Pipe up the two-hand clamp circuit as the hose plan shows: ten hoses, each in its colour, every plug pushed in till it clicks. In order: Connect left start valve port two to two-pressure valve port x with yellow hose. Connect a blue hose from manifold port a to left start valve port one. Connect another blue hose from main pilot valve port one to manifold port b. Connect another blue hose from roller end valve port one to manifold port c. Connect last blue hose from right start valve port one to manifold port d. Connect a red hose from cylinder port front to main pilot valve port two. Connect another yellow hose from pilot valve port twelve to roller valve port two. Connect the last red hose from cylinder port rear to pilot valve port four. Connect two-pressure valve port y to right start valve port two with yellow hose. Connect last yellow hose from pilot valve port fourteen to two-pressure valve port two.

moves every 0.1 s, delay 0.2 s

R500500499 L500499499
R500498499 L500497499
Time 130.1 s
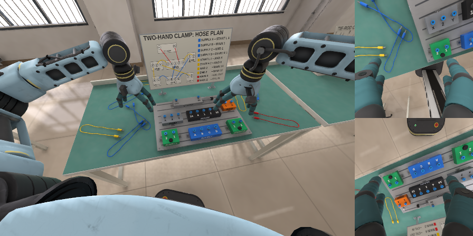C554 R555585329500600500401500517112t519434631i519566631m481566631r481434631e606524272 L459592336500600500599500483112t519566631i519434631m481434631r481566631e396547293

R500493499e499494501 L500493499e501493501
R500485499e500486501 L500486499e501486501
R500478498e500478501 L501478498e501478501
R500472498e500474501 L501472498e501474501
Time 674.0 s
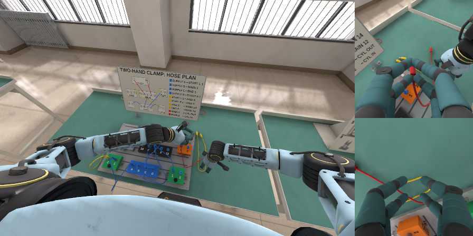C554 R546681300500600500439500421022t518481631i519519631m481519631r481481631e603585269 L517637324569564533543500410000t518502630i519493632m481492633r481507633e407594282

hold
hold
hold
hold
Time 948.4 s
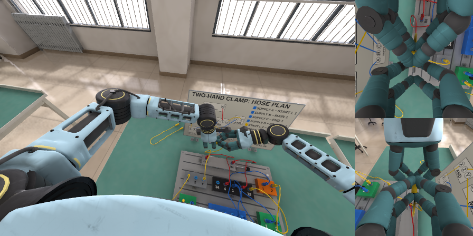C554 R553631313414550509510500599000t519499631i519507633m481505632r481494631e622579238 L542637314526596498492500400005t518511631i519490630m481496630r481506630e452569312

Rt500524484i500461471m500463472r500535474 Li501528483
Rt500521487i500466477m500468478r500531479 Li501528483
Rt500517490i500471482m500473483r500526484
Rt500513493i500477487m500478488r500521489
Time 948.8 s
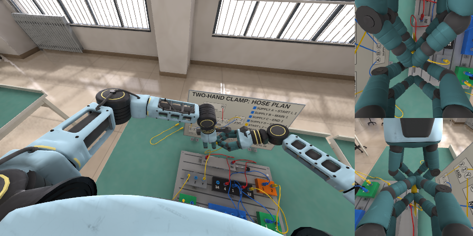C554 R553631313414550509510500599000t519499631i519508633m481505632r481494632e622579238 L542637314526596498492500400005t518511631i519490630m481496630r481506630e452569312

Rt500509496i500483492m500484493r500515493
Rt500507497i500486494m500488495r500511495
hold
Ri500486494 Lt500488494i501520489m500517490r500482490
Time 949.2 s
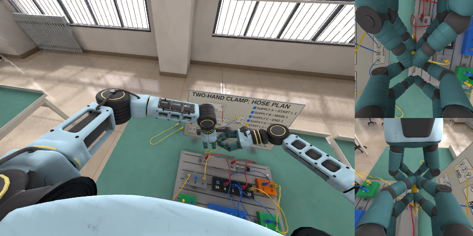C554 R553631313414550509510500599000t519497632i519508633m481505632r481493633e622579238 L542637314526596498492500400005t518511631i519490630m481496630r481506630e452569312

Lt500496499i500506498m500505498r500495498
Lt500501500i500499500m500499500r500501500
Lt500503500i500497500m500497500r500503500
Rt500508496r500512494 Lt500505500i500495500m500494500r500506500
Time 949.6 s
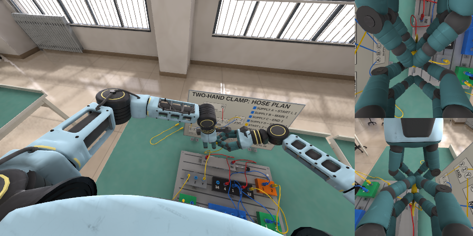C554 R553631313414550509510500599000t519497632i519508633m481505632r481492633e622579238 L542637314526596498492500400007t517512631i519489631m481495630r481506630e452569312

Rt500509496i500484493m500486494r500514494 Lt501508500i500492500m500489500r500510500
Rt500510495i500483492m500485493r500515493 Lt501505500m500490501r500510500
Rt500511495i500482491m500484492r500516492 Lt501502500i500496500m500492501
Rt500512494i500481490m500483491r500518491 Li500499500
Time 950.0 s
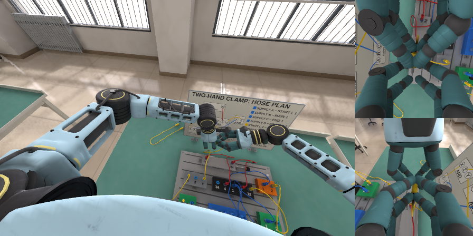C554 R552631313414550509510500599000t519497632i519508633m481505632r481492633e622580238 L542637314527596498492500400019t518519631i519483631m481487630r481513631e452569312

Ri500479489m500482490r500519490
Rt500513493i500478488m500481489r500520489
Rt500510495i500484492m500486493r500515493 Lr500501501
R500500498500501499500t500508497i500486494m500489495r500512495
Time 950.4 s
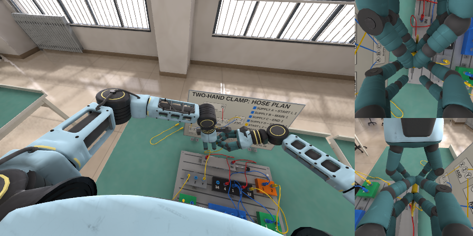C554 R552631313414550509510500599000t519497632i519508633m481505632r481492632e622580238 L542637314527596498492500400022t519519631i519481631m481482631r481519630e452569312

R502500494500505497500
R506502488499510493500i500486494 L497498499
R511503480497518487500t500508496 L492493499
R517505473494525482500 L487488497500500499500
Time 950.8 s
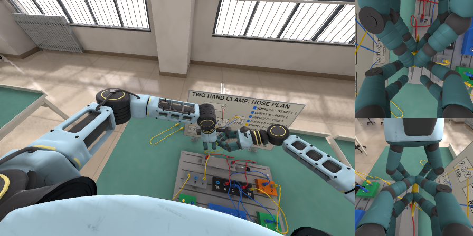C554 R553631312415552512514500599000t519497632i519508633m481505632r481492633e624577235 L542637314527596498492500400022t519519631i519481631m481482631r481520631e452569312

R521506467491531479500 L485484488500500495500
R523506464488535478500r500512494 L489485475499499490500
R524506464486537478500 L502492457498499483500
R527506465483538479500 L514501444498498478500e485521493
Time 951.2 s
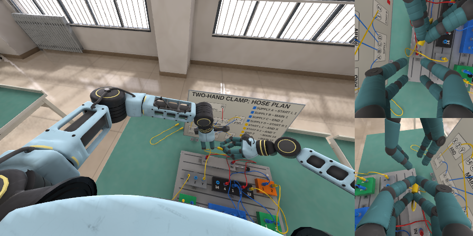C554 R561634303437571531545501590000t519497632i519508633m481505632r481492633e629560224 L538633312530595498492501400022t519519631i519481631m481482631r481520631e444568313

R531508467481540481500 L522508435498498475500
R535510466479541484500 L525510431497499474500
R538511464477541487500 L526510430497499473500
R540512461475541489500 L524509431498499473500
